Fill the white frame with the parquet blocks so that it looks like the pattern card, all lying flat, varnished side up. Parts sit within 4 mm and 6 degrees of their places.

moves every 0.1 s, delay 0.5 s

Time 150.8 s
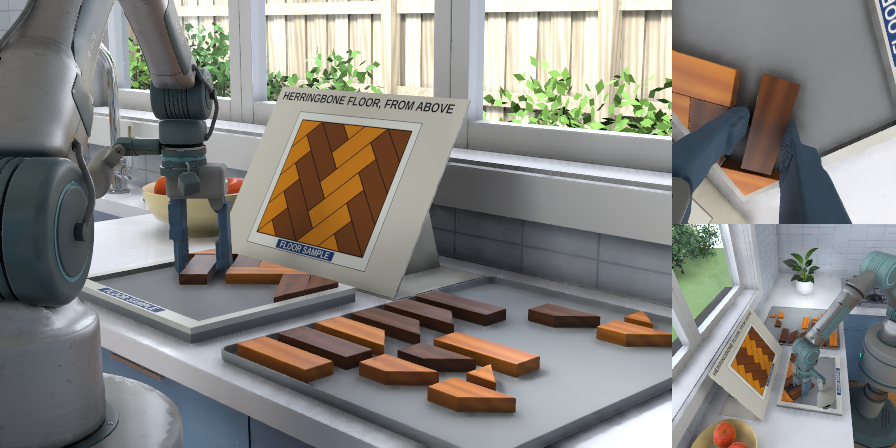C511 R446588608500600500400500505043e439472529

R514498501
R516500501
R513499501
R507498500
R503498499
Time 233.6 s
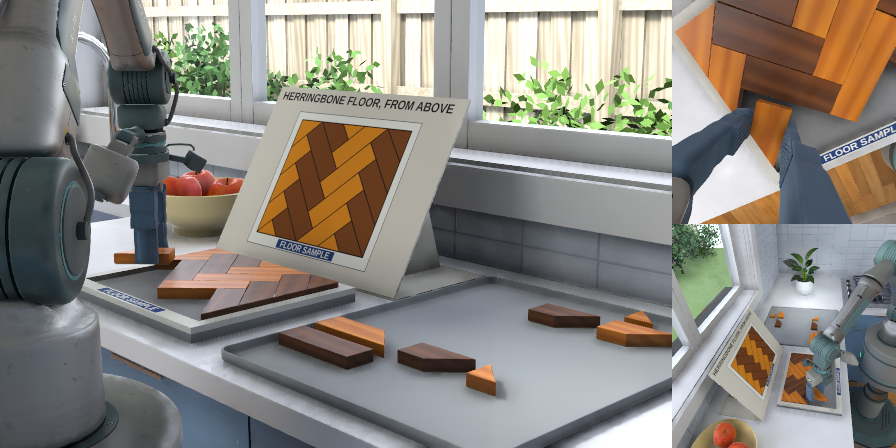C511 R434582599500600500495500400038e432464521

hold
hold
hold
hold
hold
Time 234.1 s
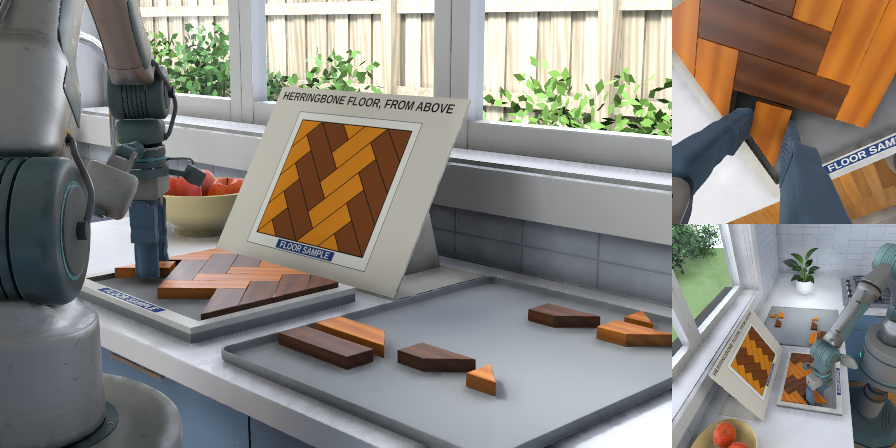C511 R434587599501600500495500400038e432465523

hold
R500499498500500500510
R500499498500500500505
hold
R499498499
R499497499502500500500
R499495499505500500500
R501494501506500499500
R502495507
R503498512501500500500
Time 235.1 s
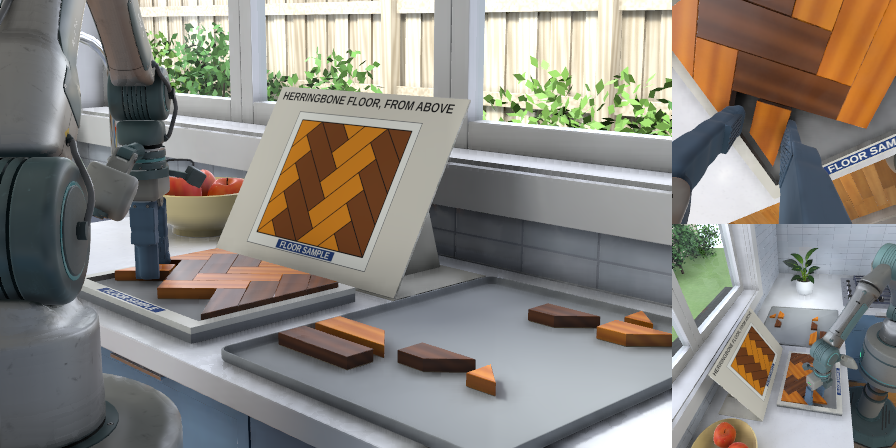C511 R434587599501600500495500400044e432465523

R503500515
R503499512
R502498506
R501498501
hold
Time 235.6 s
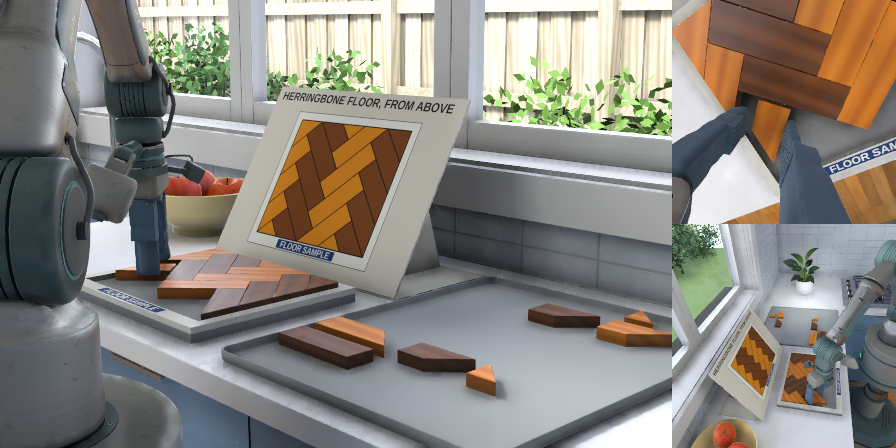C511 R434585601501600506495506400043e432465522

hold
hold
R499493498
R500486496
R505482490500501500500
